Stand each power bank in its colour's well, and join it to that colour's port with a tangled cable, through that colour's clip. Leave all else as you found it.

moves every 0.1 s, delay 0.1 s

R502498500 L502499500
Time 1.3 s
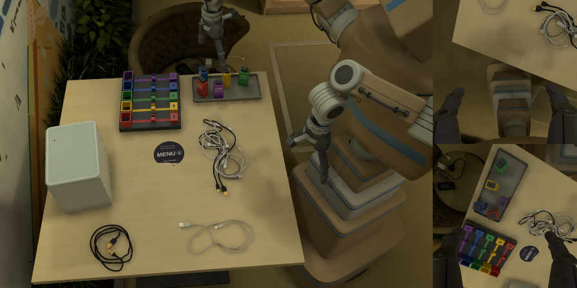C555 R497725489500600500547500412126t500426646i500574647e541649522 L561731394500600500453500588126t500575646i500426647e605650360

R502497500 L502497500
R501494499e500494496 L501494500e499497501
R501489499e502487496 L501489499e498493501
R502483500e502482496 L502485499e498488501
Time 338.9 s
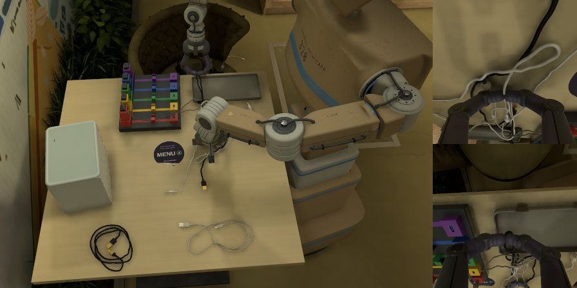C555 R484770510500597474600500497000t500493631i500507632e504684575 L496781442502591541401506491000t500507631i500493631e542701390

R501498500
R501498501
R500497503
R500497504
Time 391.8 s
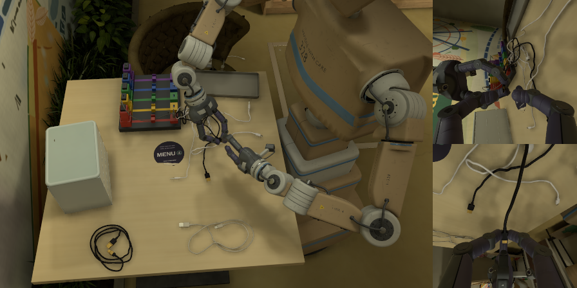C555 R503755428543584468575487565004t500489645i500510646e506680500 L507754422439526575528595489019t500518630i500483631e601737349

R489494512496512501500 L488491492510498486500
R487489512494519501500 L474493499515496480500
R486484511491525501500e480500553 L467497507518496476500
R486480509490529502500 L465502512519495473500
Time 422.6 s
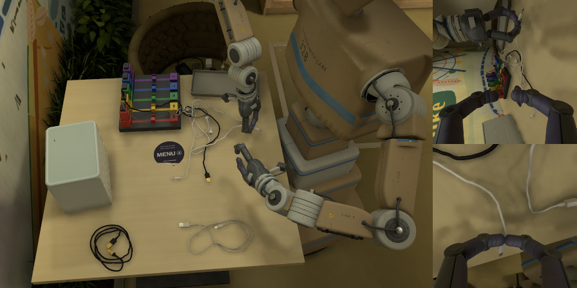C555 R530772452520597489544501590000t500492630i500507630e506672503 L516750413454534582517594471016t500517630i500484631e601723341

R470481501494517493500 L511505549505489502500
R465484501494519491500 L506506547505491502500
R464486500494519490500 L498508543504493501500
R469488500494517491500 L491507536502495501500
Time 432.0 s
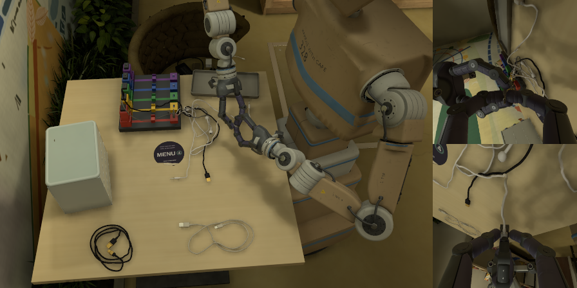C555 R515755443517581444577525559010t500486647i500513647e496675533 L515756443436525573496594465001t500509629i500492630e603745356

Ri500495500
Ri500494500
Rt500510497i500489495
Rt500526487i500469480
Rt500537476i500455462
Rt500539472i500451455
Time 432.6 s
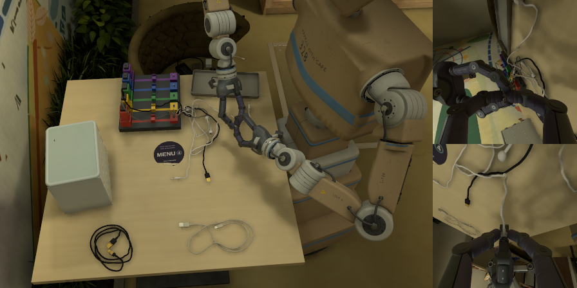C555 R515755443517581444577525559005t500488646i500510646e496675533 L515756443436524573496594465001t500509629i500492630e603745356

Rt500538473i500451456
Lt500484488i500527477
Rt500537474 Lt500494497i500511494
Lt500501500i500499500
Lt500503500i500497500
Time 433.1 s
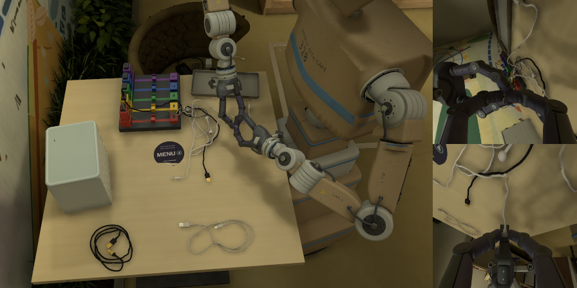C555 R515755443517581444577524559004t500489645i500510646e496675533 L515756443436524573496594465001t500509630i500492630e603745356

Lt500505500i500495500
Lt500509500i500492500
Lt500509500
Lt500504500i500496500
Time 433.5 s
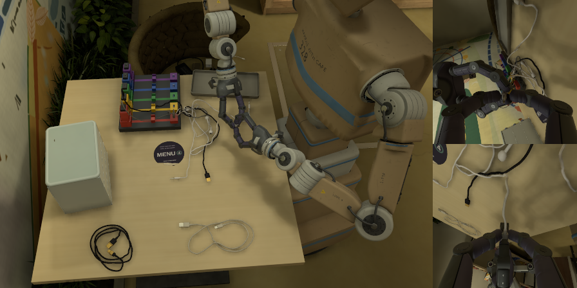C555 R515755443517581444577525559004t500490645i500510646e496675533 L515756443436525573496594465015t500517630i500485631e603745356

Lt500500501
hold
Lt500498500
L502498500
L503498498
R500499502 L507496494
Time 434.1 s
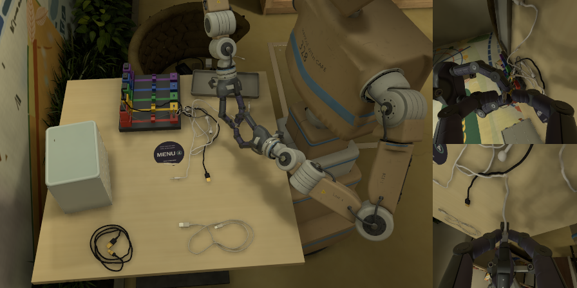C555 R515755443517581444577525559004t500490645i500510646e496675533 L515756443436525573496594465018t500518630i500483631e603745356

R498499503 L511494489501500500500
R496499507501502499500 L512492484502499498500
R493497511501505498500 L509491482504499495500
R490492516502511496500 L498490482509498489500
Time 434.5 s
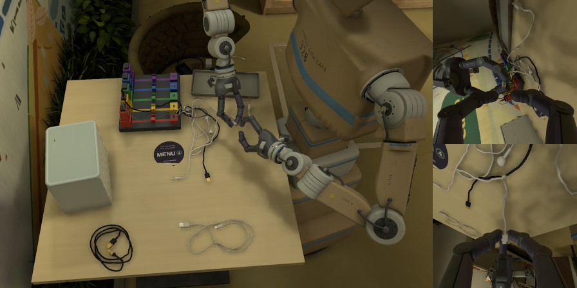C555 R514755445517581444579523557004t500490645i500510646e496675534 L519754436436525573499595468018t500517630i500483631e608741352

R490486520503517494500e502489521 L485489485514497483500
R490479523504524491500e505483522 L474488488517496479500
R490475524505529490500 L468489490519496476500
R489476523505530491500 L467492493519496475500
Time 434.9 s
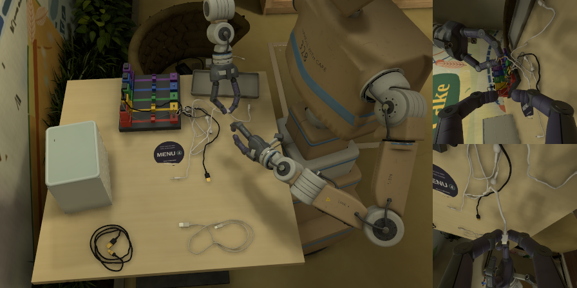C555 R509748454509582444594512533004t500490645i500510646e497670543 L511749430440526575526596488018t500517630i500483631e603736349

R488478524504531491500 L466495496519495473500
R486484526503531494500 L467500502518494473500
R483488526502531497500 L467504506518494474500
R481492526501532498500e509486509 L467506508517494474500
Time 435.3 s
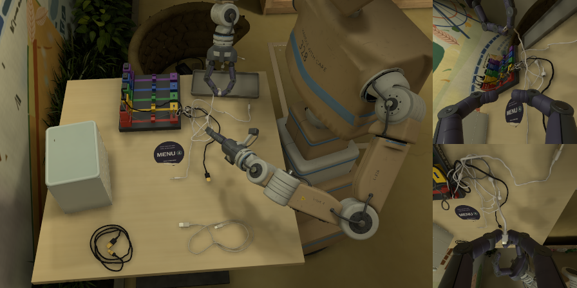C555 R502741465492585447599501486004t500490645i500510646e501664552 L496749430445528579562576517018t500517630i500483631e588736353

R481494527500533499500 L466507509516494473500
R480495527500533500500 L466508510516494473500
R478497526500532501500t500536475i500451455 L467508510516494473500
R476500523500532501500 L469507509514494474500
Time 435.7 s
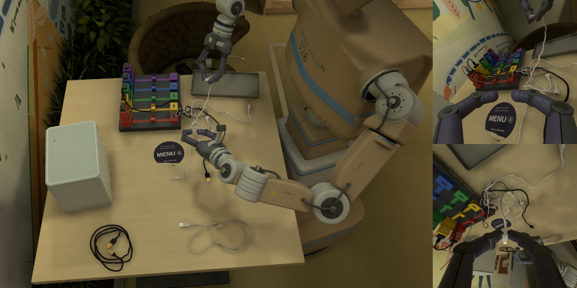C555 R493739477469585457581499441004t500490645i500510646e504658556 L481753434451529582585538537018t500517630i500483631e572734363

R472503521500533501500e501491481 L472507507512494477500
R467508519500533501500e498496476 L479505505509495482500
R463512516500532502500e494503474 L487503503506496488500
R463516511500527502500e491511475 L494501501503497494500
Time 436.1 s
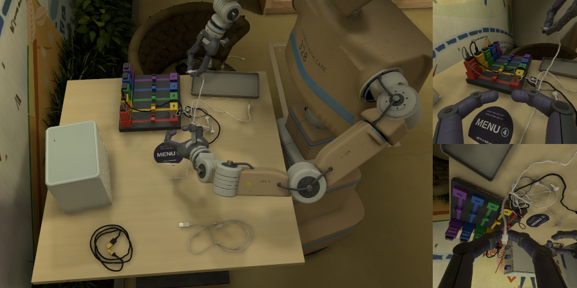C555 R479741487451584476544500410004t500490645i500510646e505655550 L470756438455531584588503547018t500517630i500483631e557727374

R464518506500522502500e490516478
R465520500500515501500e490518482
R466522496500510501500
R469521493500506501500
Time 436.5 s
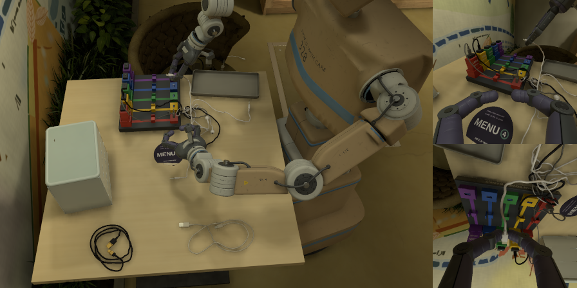C555 R462750490445583492516500401004t500490645i500510646e501660540 L469756438454531583588500548018t500517630i500483631e556726376

R471521492499505500500
R474519491499504500500
R477517491500503501500
R480515492500502501500e495523490
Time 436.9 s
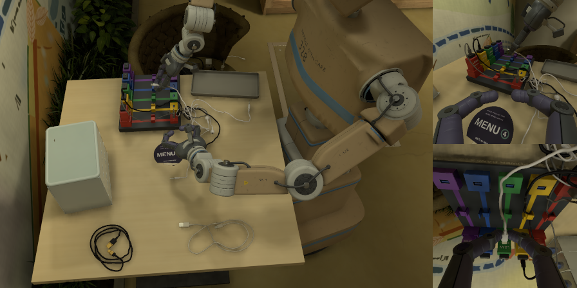C555 R450758487445583495508500400004t500490645i500510646e497669534 L469756438454531583588500548018t500517630i500483631e556726376

R484513494e495523494
R489509497e497515496
R494504498e499507496
R498501499
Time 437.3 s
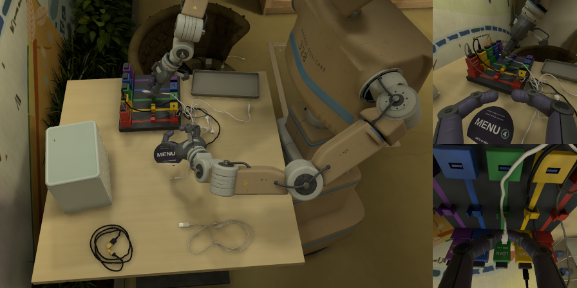C555 R442765485444583497506500400004t500490645i500510646e495677531 L469756438454531583588500548018t500517630i500483631e556726376

R501500500
hold
hold
hold
